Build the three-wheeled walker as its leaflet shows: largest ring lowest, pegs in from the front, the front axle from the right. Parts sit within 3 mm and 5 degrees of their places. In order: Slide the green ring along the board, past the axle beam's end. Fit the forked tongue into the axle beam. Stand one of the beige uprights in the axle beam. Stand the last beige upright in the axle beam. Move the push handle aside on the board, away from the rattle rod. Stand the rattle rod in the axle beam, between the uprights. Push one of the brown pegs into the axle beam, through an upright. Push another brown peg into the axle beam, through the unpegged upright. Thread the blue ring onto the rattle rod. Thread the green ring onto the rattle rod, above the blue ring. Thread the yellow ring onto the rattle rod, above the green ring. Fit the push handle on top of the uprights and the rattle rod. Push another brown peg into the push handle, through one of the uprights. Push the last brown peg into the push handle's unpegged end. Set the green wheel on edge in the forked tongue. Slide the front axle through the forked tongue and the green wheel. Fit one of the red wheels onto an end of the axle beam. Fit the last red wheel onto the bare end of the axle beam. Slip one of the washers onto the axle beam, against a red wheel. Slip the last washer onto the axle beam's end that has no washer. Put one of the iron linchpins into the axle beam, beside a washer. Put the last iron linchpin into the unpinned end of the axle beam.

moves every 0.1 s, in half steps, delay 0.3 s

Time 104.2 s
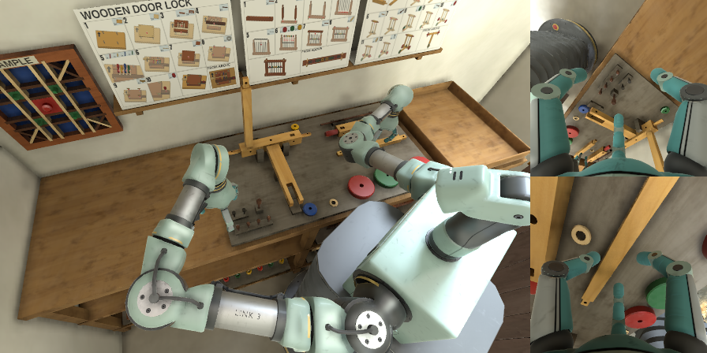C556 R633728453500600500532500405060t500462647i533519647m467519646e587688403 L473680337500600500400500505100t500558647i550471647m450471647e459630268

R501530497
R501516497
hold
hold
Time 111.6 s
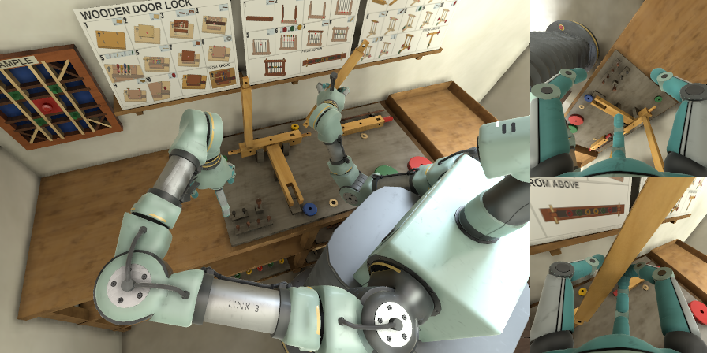C556 R563658446527523593588534466021t500470647i507511641m496511641e588698366 L473656337500600500400500505100t500558647i550471647m450471647e459606268

R448530509516458475500
R454530511517456477500
R459532513516456478500
R462532513514456479500
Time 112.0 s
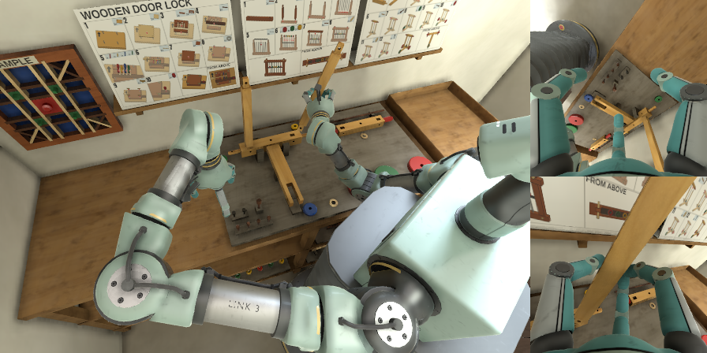C556 R552663447508512599597522489021t500470647i507511641m496511641e601700372 L473656337500600500400500505100t500558647i550471647m450471647e459606268

R466528513513458482500
R471524513512462485500
R478518509510470488500 L504498498
R486512507507480492500
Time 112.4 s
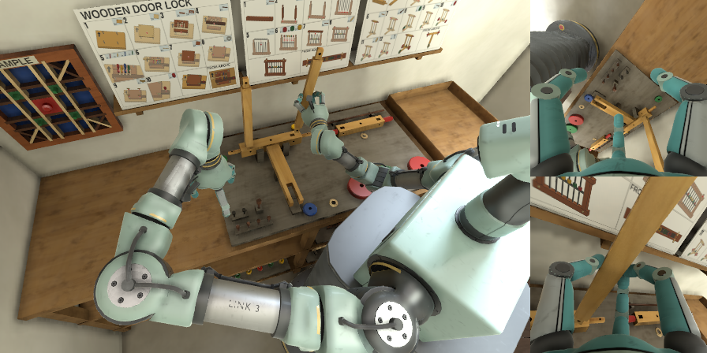C556 R544668450486504599599509514021t500470647i507511641m496511641e615700380 L473656337500600500400500505100t500558647i550471647m450471647e459606268

R492504502503488494500
R498500501
hold
hold
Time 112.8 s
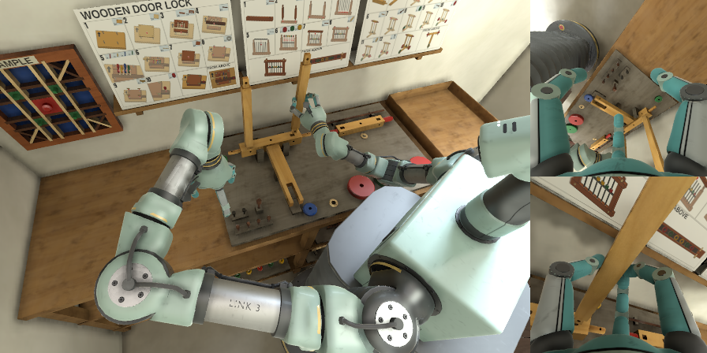C556 R540672451470500595595501530021t500470647i507511641m496511641e623698384 L473656337500600500400500505100t500558647i550471647m450471647e459606268

hold
R501498497m512475484
R499500498501498502500
R496504497
R495506498499496503500
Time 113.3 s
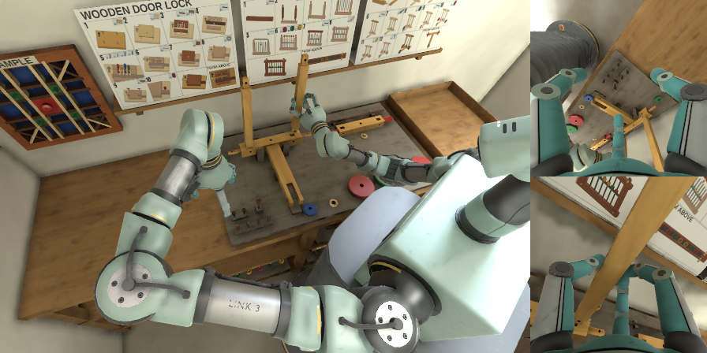C556 R540672451469500595595500531021t500470647i507511641m496511641e623697385 L473656337500600500400500505100t500558647i550471647m450471647e459606268

R496508497
R498510496
R501512497
R502512499
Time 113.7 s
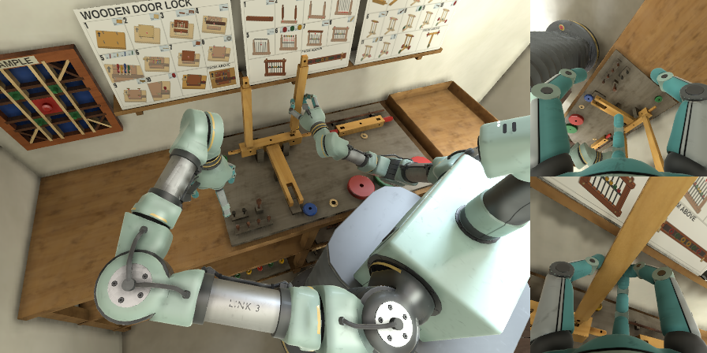C556 R539673451467500594594501533021t500470647i507511641m496511641e624697385 L473656337500600500400500505100t500558647i550471647m450471647e459606268

R502512499
R502512499
R502512499
R502514499
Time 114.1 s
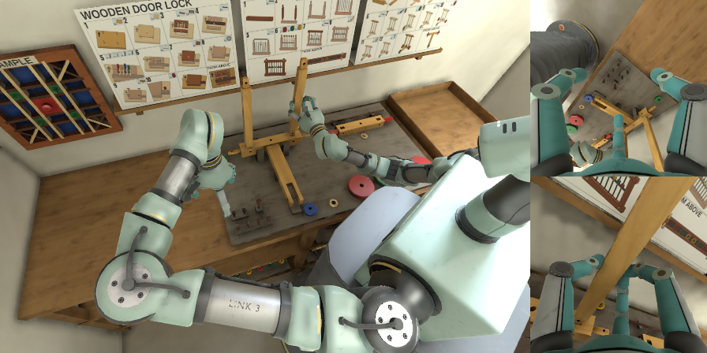C556 R538676451467500594594501533021t500470647i507511641m496511641e624698384 L473656337500600500400500505100t500558647i550471647m450471647e459606268

R502512499
R502512499
R504512498
R504514498
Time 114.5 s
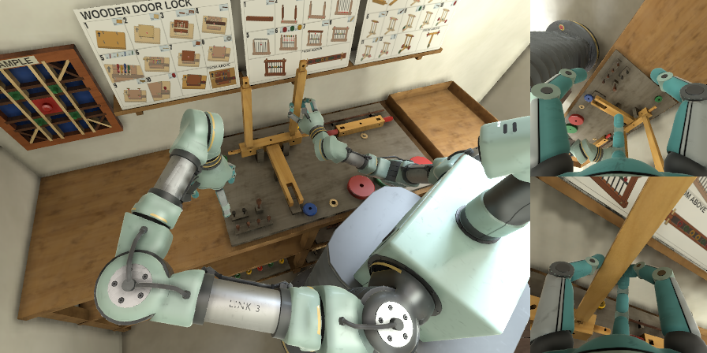C556 R538678451467500594594501533021t500470647i507511641m496511641e624698383 L473656337500600500400500505100t500558647i550471647m450471647e459606268

R503514496
R502514499t501532484m511474484
R502514499
R502514499
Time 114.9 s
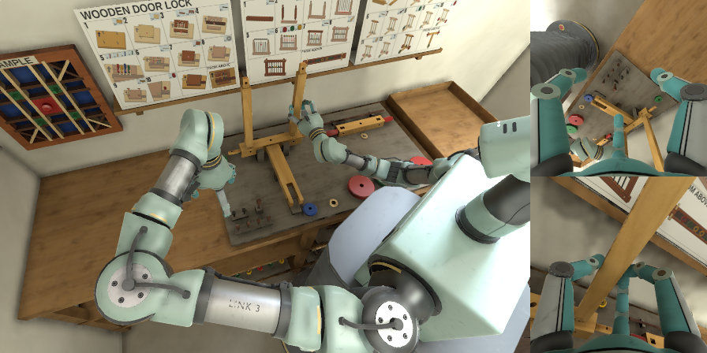C556 R538680451467500594594501533021t500470647i507511641m496511641e625699383 L473656337500600500400500505100t500558647i550471647m450471647e459606268

R502512499
R501512497
R501508497
hold
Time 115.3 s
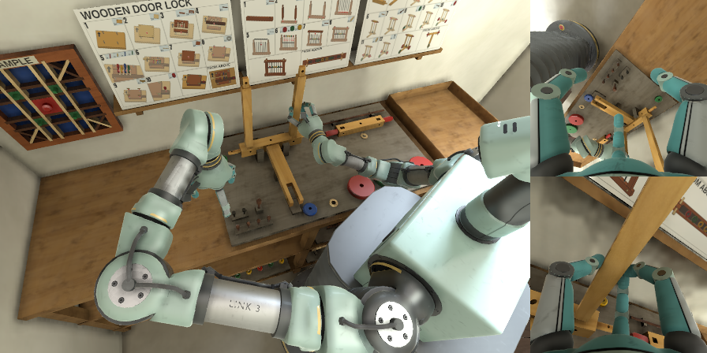C556 R538683451467500594594501533021t500470647i507511641m496511641e625699382 L473656337500600500400500505100t500558647i550471647m450471647e459606268

R504504498
hold
R502498499
hold
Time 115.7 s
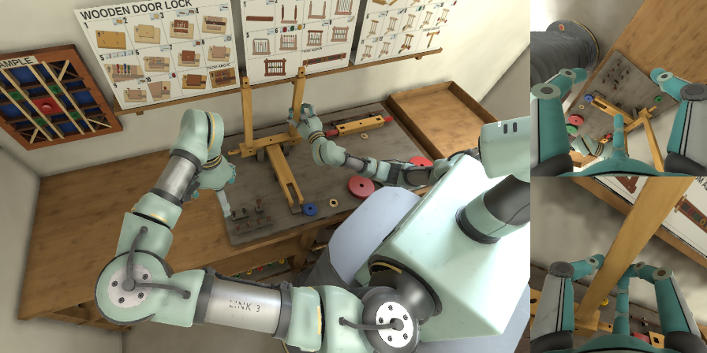C556 R538684451467499594594501533021t500470647i507511641m496511641e625700381 L473656336500600500400500505100t500558647i550471647m450471647e459606268

hold
hold
hold
hold
Rt501525490i487488490m510480489
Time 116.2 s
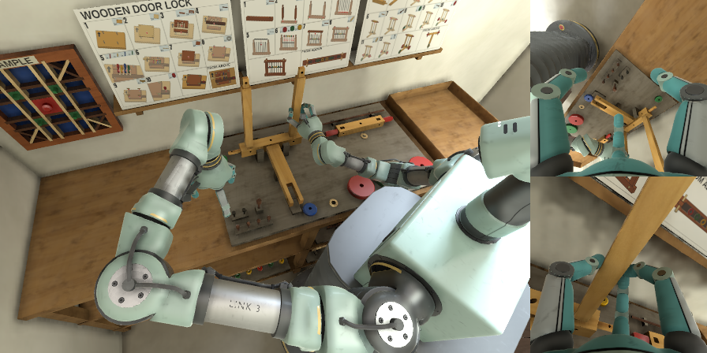C556 R538684451467500594594501533021t500469647i507511641m496511641e625700382 L473656337500600500400500505100t500558647i550471647m450471647e459606268

Rt500509497i495495497m504494497
R504498498t500499500i501500500m499500500
Rt500498500i502501500m498501500
Rt500497500i502501500m497501500
Rt500497500i503502500m497502500
Rt500490499i519507503m478509503
Rt500493499i520506504m477507504
Rt500498500i517504504m481504504
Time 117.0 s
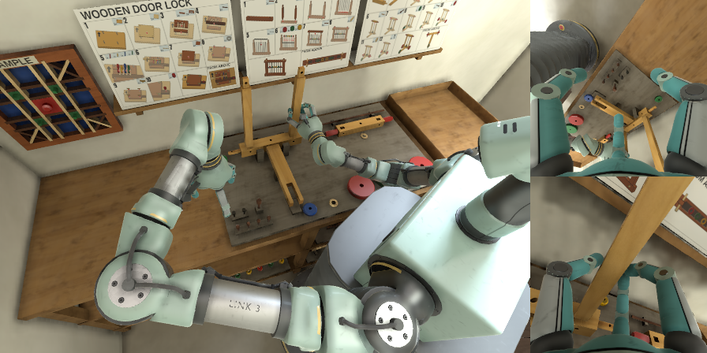C556 R538684451467500594594501533027t500465647i509513641m493513642e625700381 L473656337500600500400500505100t500558647i550471647m450471647e459606268

Rt500503500i509502502m490501502
hold
Rt500502500
Ri502500500
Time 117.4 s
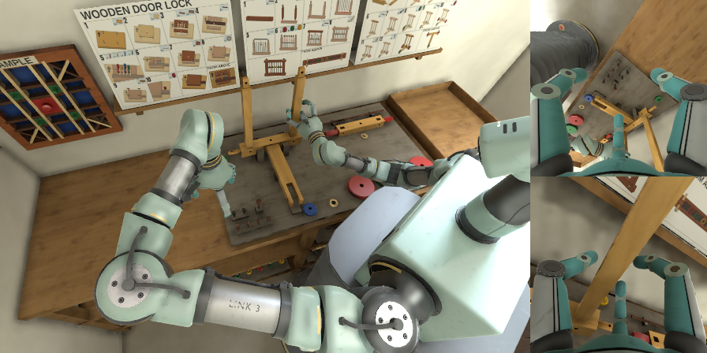C556 R538684451467500594594501533058t500459646i529518646m471519646e625700381 L473656337500600500400500505100t500558647i550471647m450471647e459606268

Rm499500500
R503496496
R506496486
R513496468
R522498452500498500500
R533498442499494498500t500496500i504502500m496502500
